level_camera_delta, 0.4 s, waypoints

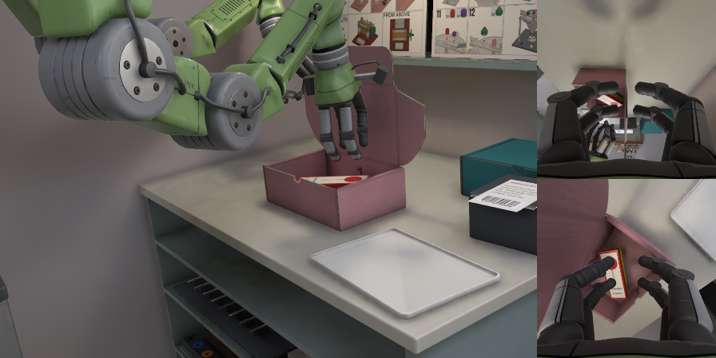R 110 266 1011, 13 98 14, -38 18 -91, 32, tips 19 -24 146, 18 25 147, -18 25 147, -18 -25 147. L 36 223 1284, 20 93 -32, 84 0 54, 20, tips 18 18 131, 18 -18 131, -18 -18 131, -18 18 131. Base. Camera 1273, -3 29 96, 99 12 0

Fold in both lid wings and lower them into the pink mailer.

R562467430522543491487t500505499i500493499m500493499r500508499 L500500500500500500501t500500500i500500500m500500500r500500500 B500500500
